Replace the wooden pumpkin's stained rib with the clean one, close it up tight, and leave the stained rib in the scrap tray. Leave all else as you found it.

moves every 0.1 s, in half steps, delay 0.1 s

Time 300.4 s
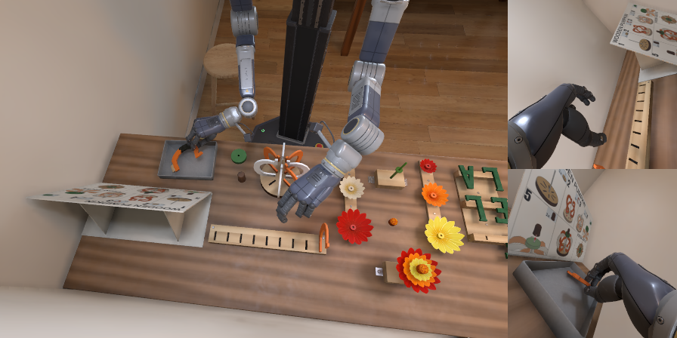C565 R441712375438576478433435465004t516537625i524555626m506555624r490543556l478541551e489659468 L522667300482592464580535549069t515495625i524411626m506411626r490460566l478461560e579655397

Rt500510497i499496499m500499499 L514502496502510492500t500497500i500503500m500504500
Rt500503499i500499499 L531506489504524483500t500489500i500511500m500512500
Rt500499500i500501500m500501500 L549510483506538480500t500489500i500511500m500512500
R502500503t500498500i500502500m500502500 L560512478507548474500t500490500i500511500m500512500
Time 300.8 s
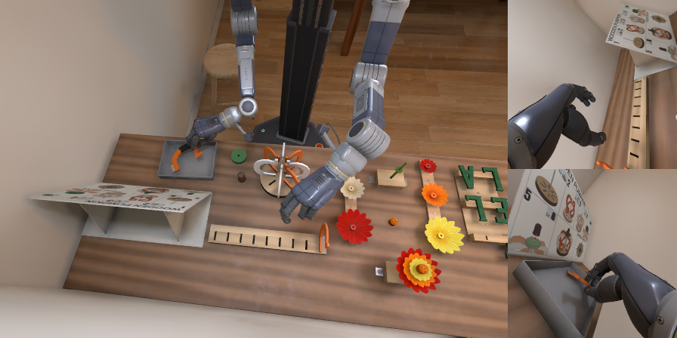C565 R441712375438576478433435465004t516536625i524556626m507556624r490543556l478541551e489659468 L525668299485593467586529542061t515492625i524415626m506416626r490460566l478461560e580654393

R515494509t500497500i500503500m500504500 L566512477509554473500t500490500i500512500m500513500
R527484516t500496500i500504500m500505500e521494515 L564516478512554474500t500491500i500513500m500511500
R530466517t500493499i500508500m500508501r500498503l500499502e530492521 L557528482509546477500t500490500i500506500m500506500
R521448515t500495499i499506500m500505501r500498506l501498505e533490526 L543540486508536483500t500498499i499503499m500503499
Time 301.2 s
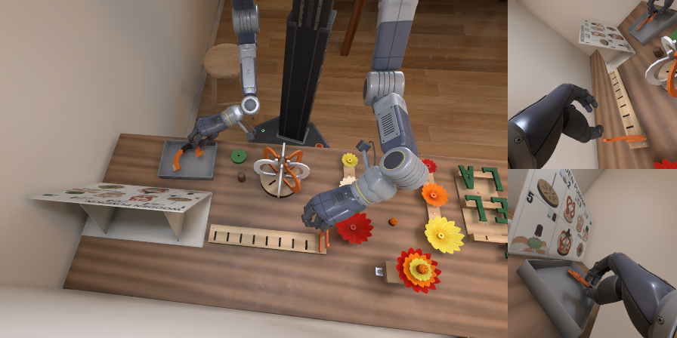C565 R444711377439576478432435465012t515532626i524559626m507559624r490543556l478541551e491658470 L539671294493597478599509506032t515479625i524431626m506433626r490460566l478461560e584644375

R495426508498500489500t500498499r500499504l500499504e540488529 L525546494505522490500t501487497i499508498m500507497r500500498l500500498
R465410501498502478500r500500502e540488522 L511544498t500498499i500502499m500501499r500500501l501500500
R437414498495502470500r500500502l500500502 L502528503499502498500t501488497i499505499m500505498r500500499l501500499
R417428494493500464500 Lt499503501i500497501m500497501r500500501l500500501
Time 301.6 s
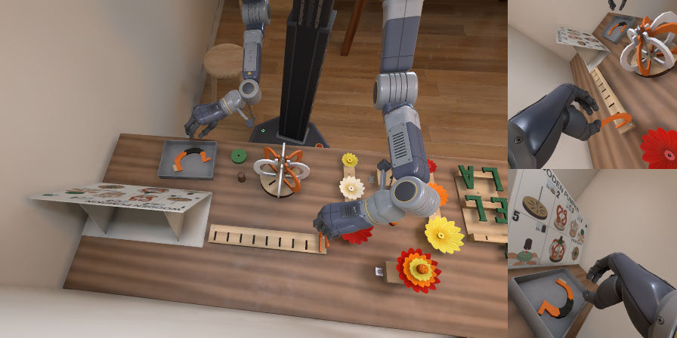C565 R442694378448582478425443466021t516529624i523565626m507564625r490541561l478540556e501655476 L547682292498599483599500488016t516469623i524438624m506438624r490460565l479461559e586638369

R408432490492502465500r500500502 Lt500496500i500501500m500501500r500500499l500499500
R403430489491502468500r500500502l500500502 Lt499505502i501497501m500496502r500500501l500500501
R404430488495502474500r500500502
R409430487496504483500r500500502
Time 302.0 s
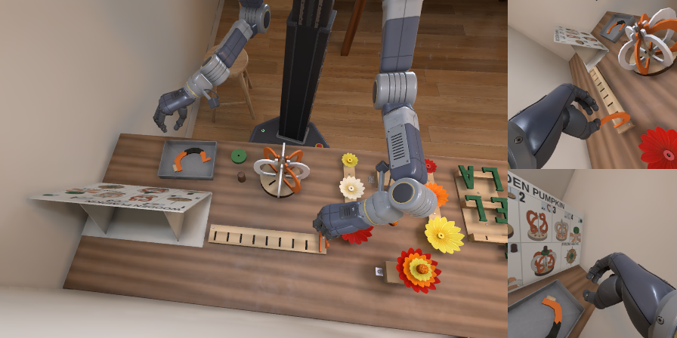C565 R422679375470592474412462470021t516529624i523565626m507564625r490541564l478540558e491659465 L546682292498598483599500488017t515468624i524437625m506437625r490460566l479461559e586638369

R424442489496504491500l501500501
R444458494497504492500r500499501 Lt500501500
R468474499r500499501
R488488503
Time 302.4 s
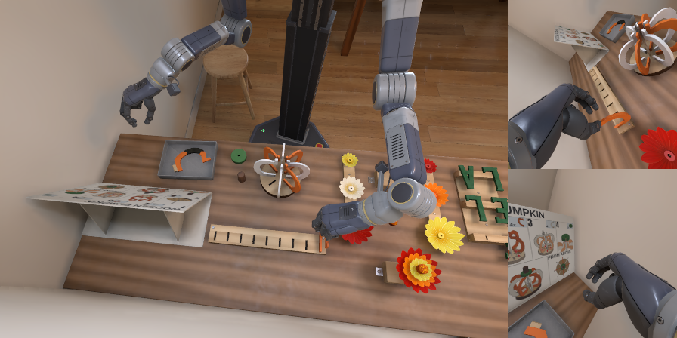C565 R407668372476593473409469473021t516529624i523565626m507564625r490541566l479540559e478659457 L546682292498598483599500488020t515471624i524436625m506435625r490460566l479461560e586638369

R499498503
hold
hold
hold
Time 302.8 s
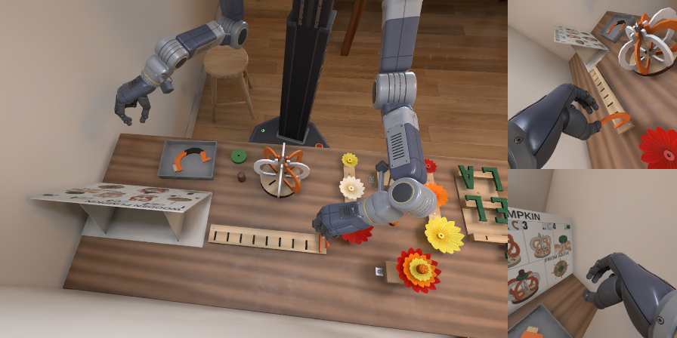C565 R406667372476593473409469474021t516529624i523565626m507564625r490540566l479540559e478659457 L546682292498598483599500488021t515471624i524436625m506435625r490460566l479461560e586638369

hold
R501502502
hold
hold
L501500502
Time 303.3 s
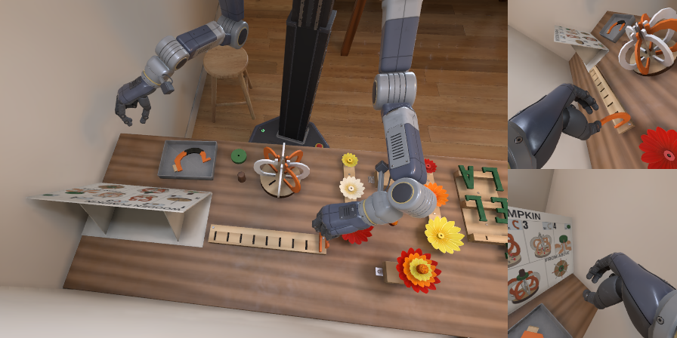C565 R406667372476593473409469474021t516529624i523565626m507564625r490540566l479540559e478659457 L546682292498598483599500488021t515471624i524436625m506435625r490460566l479461560e586638369

L501514502
L498528501
L499536503
L501534502500498500500
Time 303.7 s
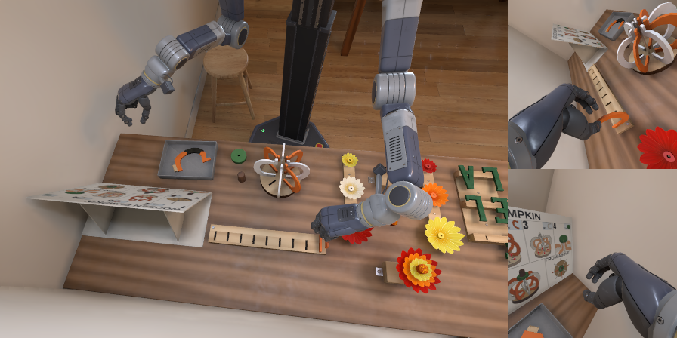C565 R406667372476593473409469474021t516529624i523565626m507564625r490540566l479540559e478659457 L546688292498599483599500488021t515471624i524436625m506435625r490460566l479461560e585639369

L501530502
L499526503
L500516504
hold
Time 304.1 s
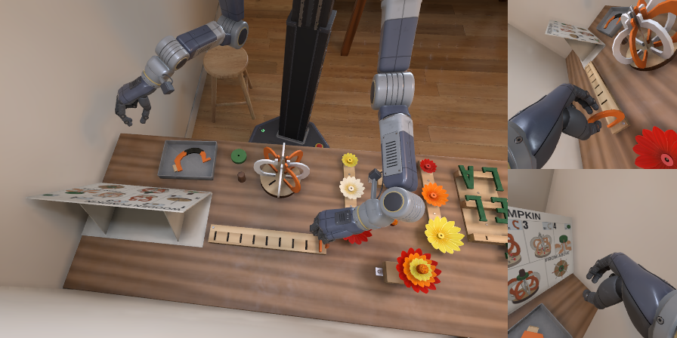C565 R406667372476593473409469474021t516529624i523565626m507564625r490540566l479540559e478659457 L546693292498599483599500489021t515471624i524436625m506435625r490460566l479461560e585639369

hold
hold
Lt500496500i500504500m500504500
Lt500495500i500505500m500505500
Li500505500m500505500
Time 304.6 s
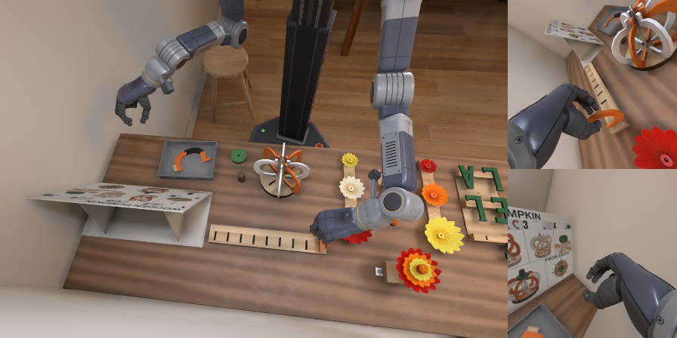C565 R406667372476593473409469474021t516529624i523565626m507564625r490540566l479540559e478659457 L546694292498599483599500489015t515468624i524439625m506438626r490460566l479461560e585639370

Lt500496500i500505500m500505500
Lt500496500i500505500m500505500
Lt500496500i500505500m500506500
Lt500496500i500506500m500506500
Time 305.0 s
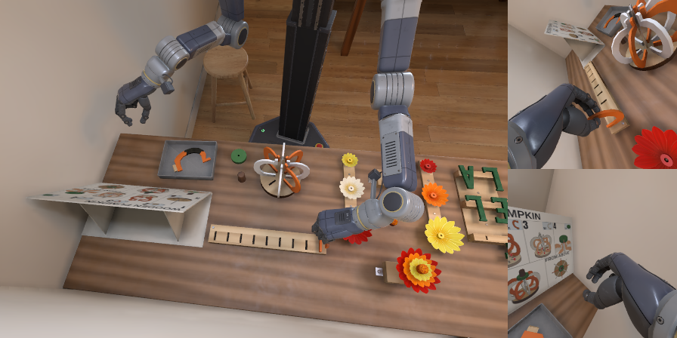C565 R406667372476593473409469474021t516529624i523565626m507564625r490540566l479540559e478659457 L546694292498599483599500489005t515464624i524444626m506444626r490460566l479461560e585639370

Lt500499499i499502499m500501499
Lt501491497i499503498m500503497r500500499l500500499
Lt502483494i498506497m500506496r500500497l501500497
L501496502t502480492i498508496m500508495
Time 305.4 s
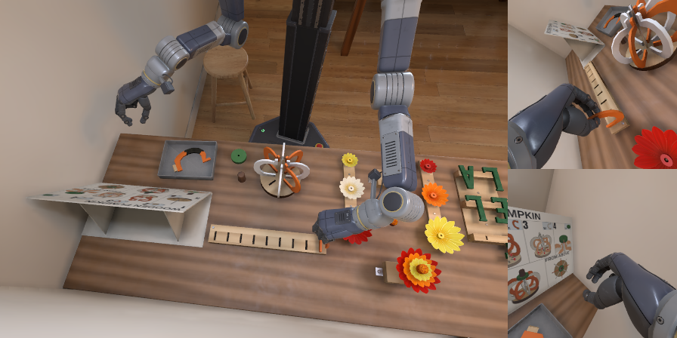C565 R406667372476593473409469474021t516529624i523565626m507564625r490540566l479540559e478659457 L546694292498599483599500489002t515463624i524446625m506446625r490460565l479461559e585639370

L501484502r500500497l501500497
L501468502t502482493i498510497m499509496r500500497l501500497
L499454503i498510497r500500497
L494444502498496501500r500500497l500500498
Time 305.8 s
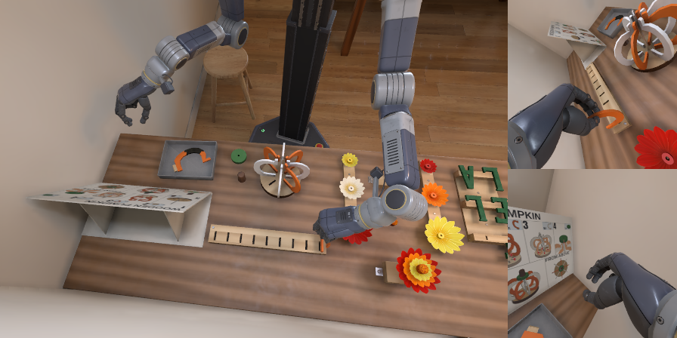C565 R406667372476593473409469474021t516529624i523565626m507564625r490540566l479540559e478659457 L546688292498598483599500489001t515461624i524446626m506445625r491460561l480461555e585639369

L466448496495480510500r500500497l500500498
L434458490491464523500
L414466489488452526500r499499498l500499498
L410472489488446529500
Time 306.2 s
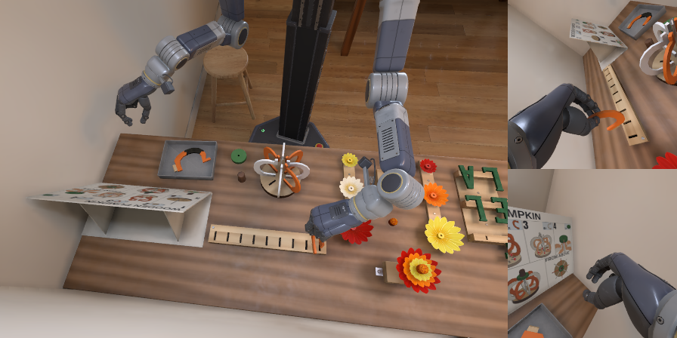C565 R406667372476593473409469474021t516529624i523565626m507564625r490540566l479540559e478659457 L533678289490596475598513513001t515461624i524446626m506446625r490460558l479461553e581644376

L414474496491442530500
L423474507495440529500r500499499l500499499
L434472519501440528500
L445472529507442526500
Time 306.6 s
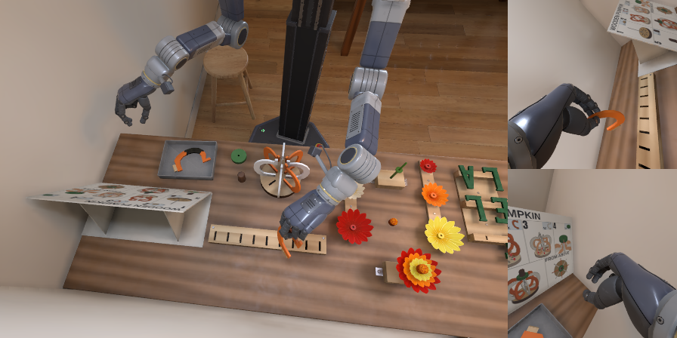C565 R406667372476593473409469474021t516529624i523565626m507564625r490540566l479540559e478659457 L517673289484593466582532548001t515461624i524446626m506446625r490459557l479460552e576650385

L453470538512442526500r500498499l500499499
L459472543515440524500
L462472544515440524500
L462472544515440524500
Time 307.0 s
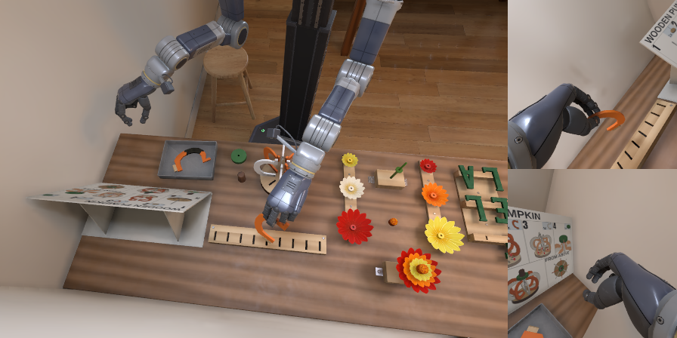C565 R406667372476593473409469474021t516529624i523565626m507564625r490540566l479540559e478659457 L507667297481593467546538580001t515461624i524446626m506446625r490457556l478458551e570654396

L467472548517440520500
L473470551519438514500
L483472559520438506500
R501498502 L490472566524440496500
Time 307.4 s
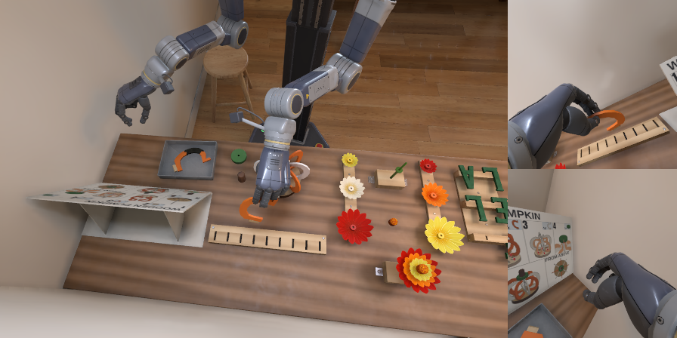C565 R406667372476593473409469474021t516529624i523565626m507564625r490540566l479540559e478659457 L499661308483594470500530595001t515461624i524446626m506446625r490457556l478458550e561653400

L501474571529442486500
L510476574532444479500
L517478577533448474500
L519488574533452474500
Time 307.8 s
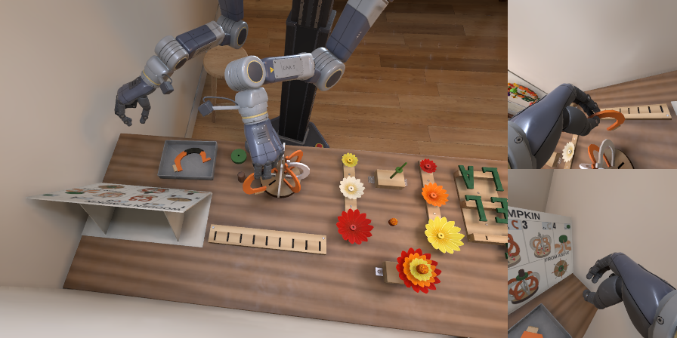C565 R406667372476593473409469474021t516529624i523565626m507564625r490540566l479540559e478659457 L500655324502599487461513591001t515461624i524446626m506446625r490457556l478458550e547646397

L517520556526462478500
L512554537519476485500
L509576518512488492500
L508582505
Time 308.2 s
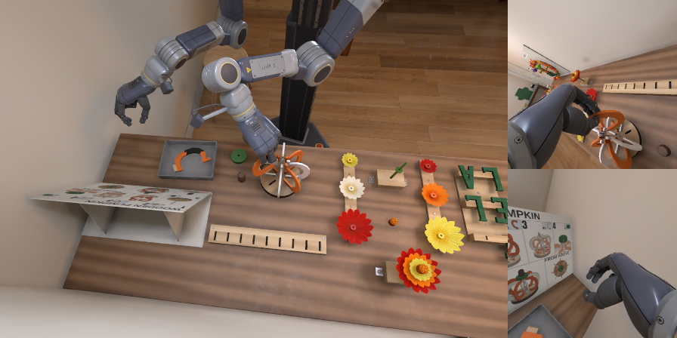C565 R406667372476593473409469474021t516529624i523565626m507564625r490540566l479540559e478659457 L502662336516599506441505580001t515461624i524446626m506446625r490457556l478458550e538641397

L507582503
L506576506
L509560506
L513546509
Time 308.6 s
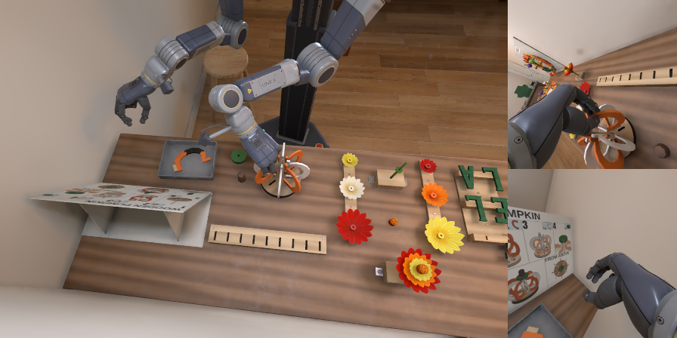C565 R406667372476593473409469474021t516529624i523565626m507564625r490540566l479540559e478659457 L504681336517598507440505580001t515461624i524446626m506446625r490457556l478458550e543645400

L514538510
L513532509
L510516505
hold
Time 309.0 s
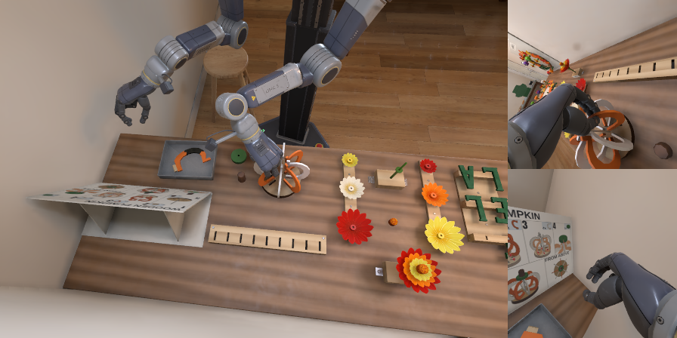C565 R406667372476593473409469474021t516529624i523565626m507564625r490540566l479540559e478659457 L506688338517598507440504580001t515461624i524446626m506446625r490457556l478458550e545647401

L501498502
hold
hold
L501502502497502499500
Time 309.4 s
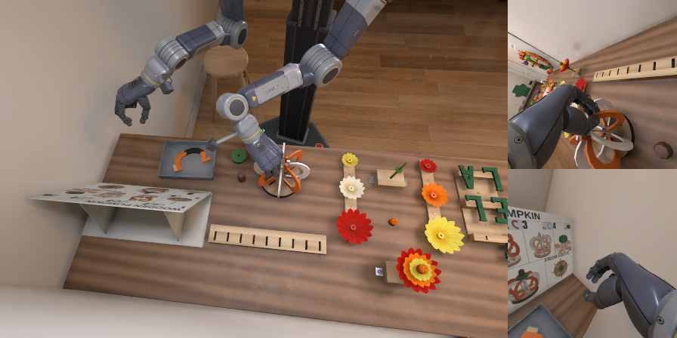C565 R406667372476593473409469474021t516529624i523565626m507564625r490540566l479540559e478659457 L506688338517598507440504580001t515461624i524446626m506446625r490457556l478458550e545647402

L502506503494502499500
L502506503494502499500
hold
hold
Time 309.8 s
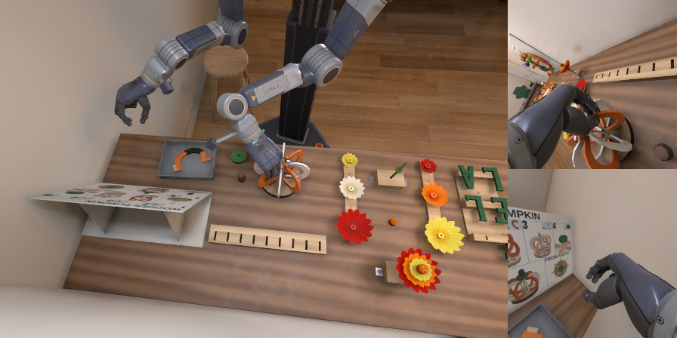C565 R406667372476593473409469474021t516529624i523565626m507564625r490540566l479540559e478659457 L505689338518598504442507581001t515461624i524446626m506446625r490457556l478458550e546648402

L503498501
hold
hold
hold
L506498501
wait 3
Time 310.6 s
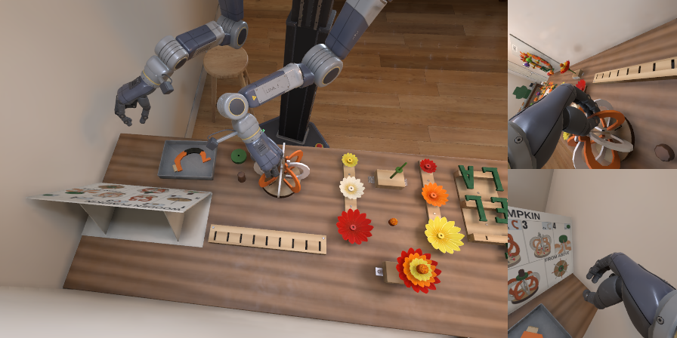C565 R406667372476593473409469474021t516529624i523565626m507564625r490540566l479540559e478659457 L506689338518598504442507581001t515461624i524446626m506446625r490457556l478458550e546648402

L503500501500498500500
L503504501499496498500
L503504501
L502504503
L502504503
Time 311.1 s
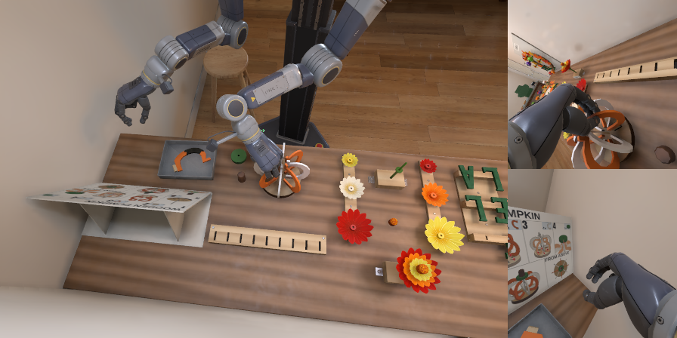C565 R406667372476593473409469474021t516529624i523565626m507564625r490540566l479540559e478659457 L506690338518598504440508580001t515461624i524446626m506446625r490457556l478458550e546648402

L504504502
L503504501
L503504501
L503502501
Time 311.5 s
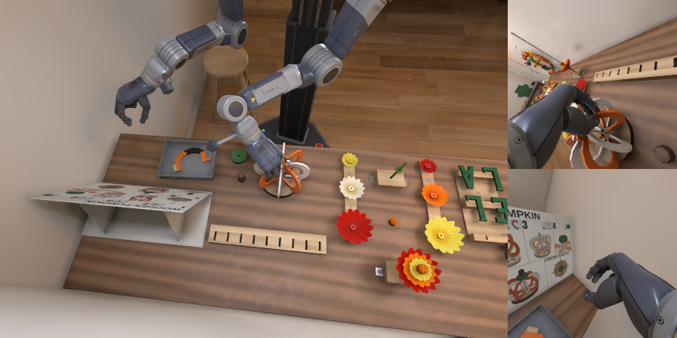C565 R406667372476593473409469474021t516529624i523565626m507564625r490540566l479540559e478659457 L506691338518598504440508580001t515461624i524446626m506446625r490457556l478458550e546648402

L503504501
L501504502
L501506502
L503506501
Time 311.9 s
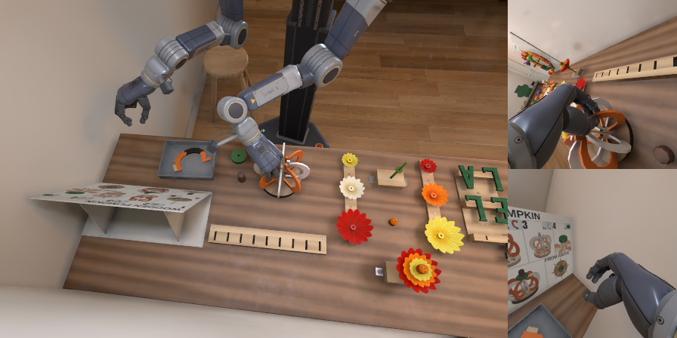C565 R406667372476593473409469474021t516529624i523565626m507564625r490540566l479540559e478659457 L506692338518598504440508580001t515461624i524446626m506446625r490457556l478458550e546648402

L504508502
L504506502
hold
hold
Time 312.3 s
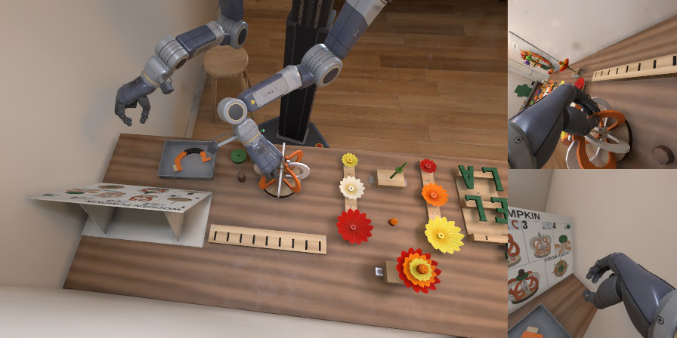C565 R406667372476593473409469474021t516529624i523565626m507564625r490540566l479540559e478659457 L506694338518598503440508580001t515461624i524446626m506446625r490457556l478458550e546648402

L503504501t502487496i498508497m499507497
Lt501496499i499503499m500502499
Lt500501500i500499500m500499500
Lt500502500i500497500m500498500
Lt500502500i500496500m500497500
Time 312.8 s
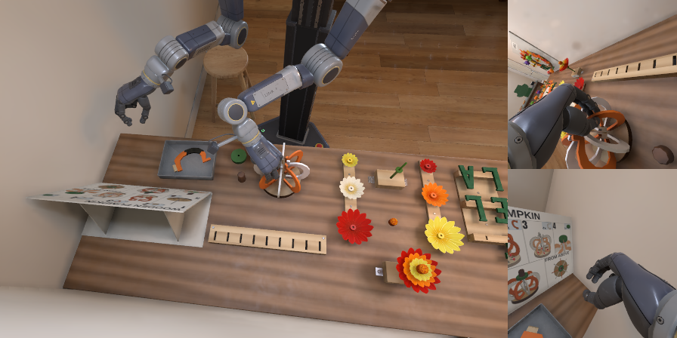C565 R406668372476593473409469474021t516529624i523565626m507564625r490540566l479540559e478659457 L506694338518598504440508580005t515464624i524444626m506444625r490457556l478458550e546648402

Lt500503500i500496500m500496500
Lt500512500i500488500m500488500r500502504l501502502
Lt500520500i500481500m500481500r500501504l500502505
Lt500525500i500475500m500475500r500502507l500501504
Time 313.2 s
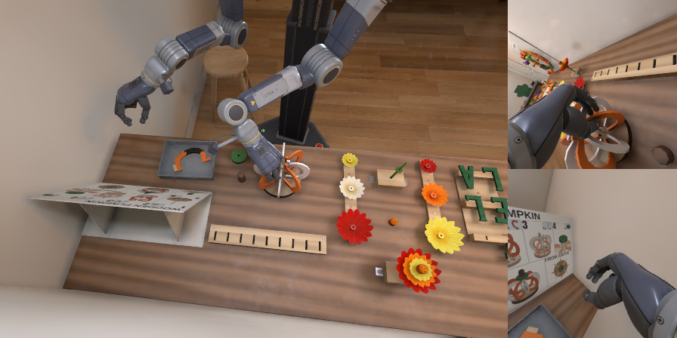C565 R406667372476593473409469474021t516529624i523565626m507564625r490540566l479540559e478659457 L506694338518598504440508580028t515475624i524432626m506432625r490459559l478460553e546648402

Lt500524500i500476500m500476500l500501505
Lt500515500r500500503
Lr500500502l501500504
Lr500500502l501500502
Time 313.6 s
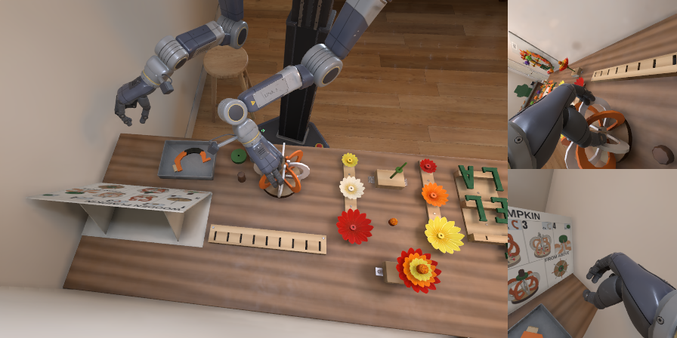C565 R406667372476593473409469474021t516529624i523565626m507564625r490540566l479540559e478659457 L506694338518598504440508580073t515497624i524409626m506410625r490459564l478461557e546648402

Lm500497500
Lr500500501l500500501
hold
L503494501
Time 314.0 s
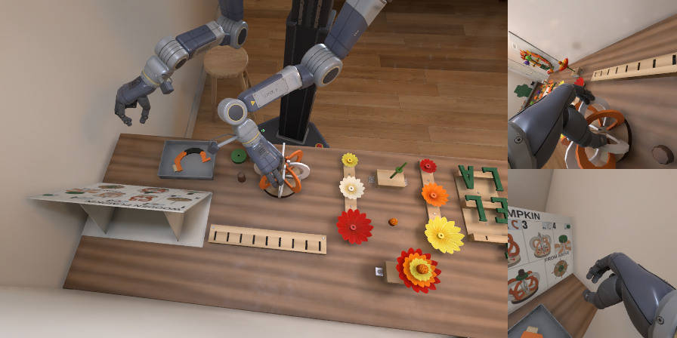C565 R406667372476593473409469474021t516529624i523565626m507564625r490540566l479540559e478659457 L506694338518598504440508580075t515498624i524408626m506409625r490459565l479461560e546648402

L503478501m500497500
L503462501
L502452503m500499500
L499452506499504503500m500501500
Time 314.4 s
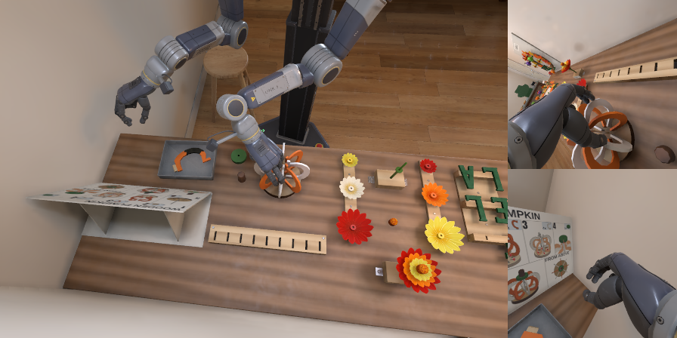C565 R406667372476593473409469474021t516529624i523565626m507564625r490540566l479540559e478659457 L506687338518598504440508580076t515498624i524408626m507406625r490459566l479461560e546648402

L493466514499520506500m500502500
L487486525498534508500
L481504534496546512500
L477518538493556514500
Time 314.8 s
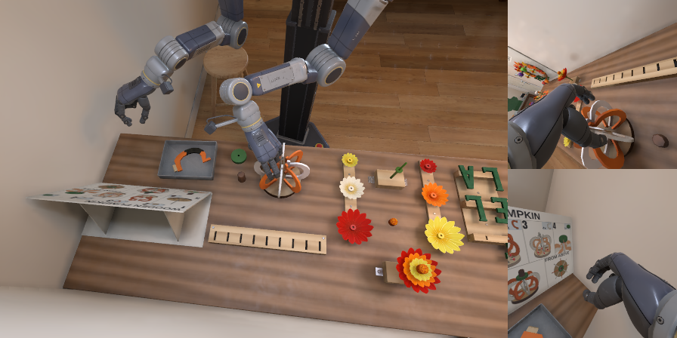C565 R406667372476593473409469474021t516529624i523565626m507564625r490540566l479540559e478659457 L502683343512599498460507592075t515498624i524408626m506408625r490459566l479461560e553652407

L474526541494560516500
L474526541495562515500
L474526541497562514500
L471528540498562511500
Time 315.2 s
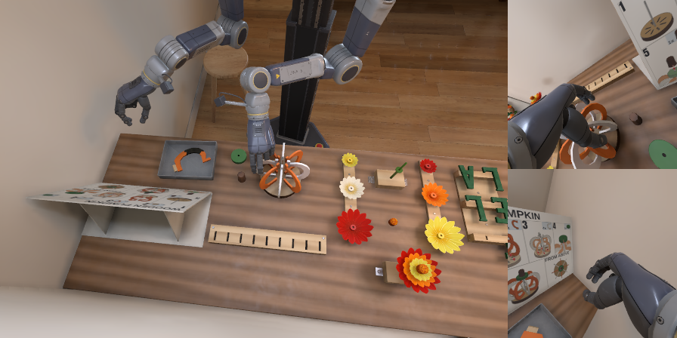C565 R406667372476593473409469474021t516529624i523565626m507564625r490540566l479540559e478659457 L496689350501600492500508600075t515498624i524408626m506408625r490459566l479461560e565657412

L471528540500562507500
L471526540501562502500
L468526539502562499500
L468526539504564495500
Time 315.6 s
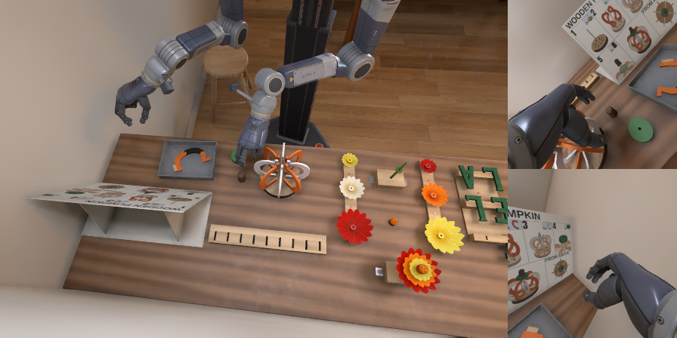C565 R406667372476593473409469474021t516529624i523565626m507564625r490540566l479540559e478659457 L488696360494600494551508586075t515498624i524408626m506408625r490459566l479461560e576659417

L468528539505564492500
L468528539505560492500
L474540533503552493500
L480550525501542494500
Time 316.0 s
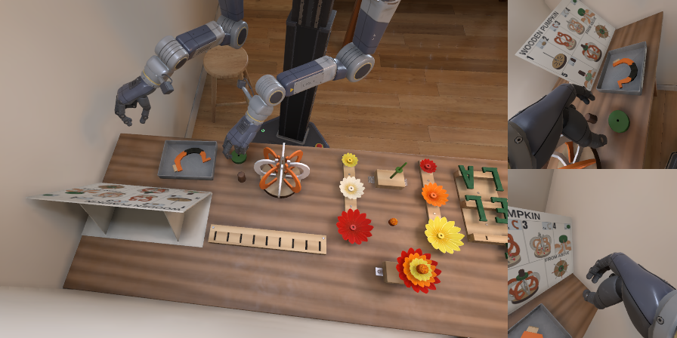C565 R406667372476593473409469474021t516529624i523565626m507564625r490540566l479540559e478659457 L481703368499600500584502555075t515498624i524408626m506408625r490459566l479461560e574659416

L489552516501524497500
L498546508500510500500
L502528503
L503508501500500500500
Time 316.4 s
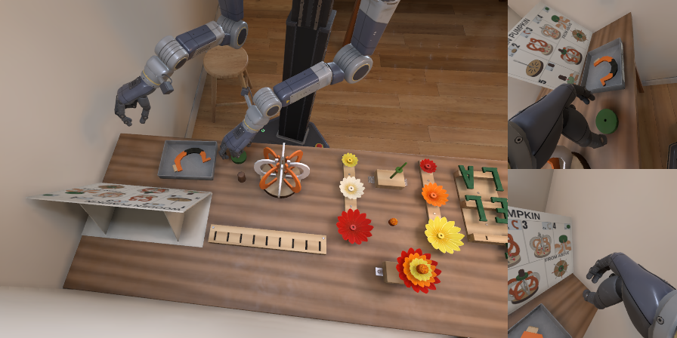C565 R406667372476593473409469474021t516529624i523565626m507564625r490540566l479540559e478659457 L479713370500600500590500544075t515498624i524408626m506408625r490459566l479461560e573659415

hold
hold
L501514502
L502530503
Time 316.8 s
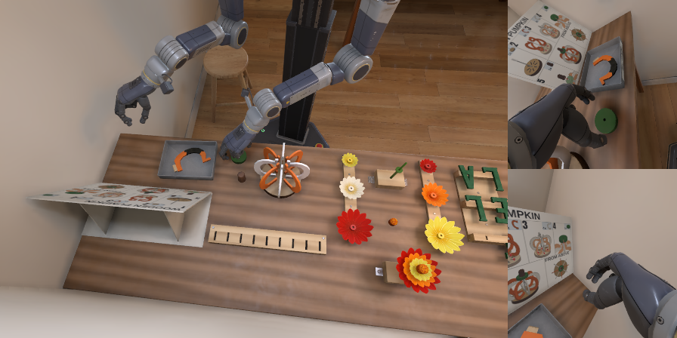C565 R406667372476593473409469474021t516529624i523565626m507564625r490540566l479540559e478659457 L479714370500600500589500545075t515498624i524408626m506408625r490459566l479461560e573659415

L502534503
L503534501
L503532501
L503526501
